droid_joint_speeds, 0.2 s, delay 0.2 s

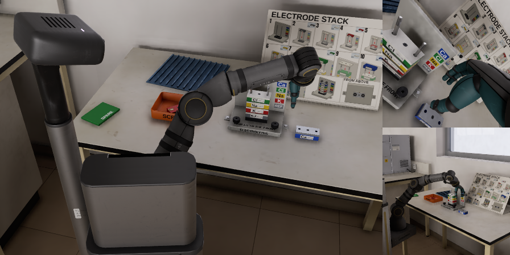R joints 34 36 -62 56 66 87 -64, 341 -427 123, 0 0 -100, 96 -28 0, 45, tips 12 10 105, 18 68 106, 4 68 105. Torso joints 289. Base. Camera -731 -79 843, 79 -2 -61, -4 -100 -1

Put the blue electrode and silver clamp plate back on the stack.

[0.26, 0.23, 0.11, -0.07, 0.16, -0.05, -0.21, 0.44, 0.000, 0.000, 0.000, 0.000, 0.000, 0.000, 0.000, 0.000, 0.000, 0.007, 0.000, 0.000, 0.00]
